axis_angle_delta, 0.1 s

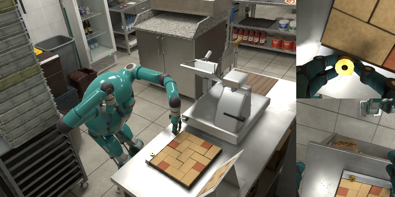R 271 -359 262, 0 0 -100, 0 100 0, 126, tips 0 -75 146, 12 74 147, -12 74 147. L 547 -112 50, -1 0 -100, 1 -100 0, 22, tips 0 20 145, 12 -20 146, -12 -18 146. Base. Camera 1007 -1303 1190, -39 73 -56, 91 40 -12

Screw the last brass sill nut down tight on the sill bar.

right position: 0.0 0.0 0.0; index: 0.0 0.0 0.0
left position: 0.1 0.0 0.0; rotation: 0.00 0.00 -1.00 28.0; gripper: 0.7; thumb: 0.0 -0.8 -0.2; index: 0.0 0.8 -0.2; middle: 0.0 0.6 -0.1
base: 0.0 0.0 0.0
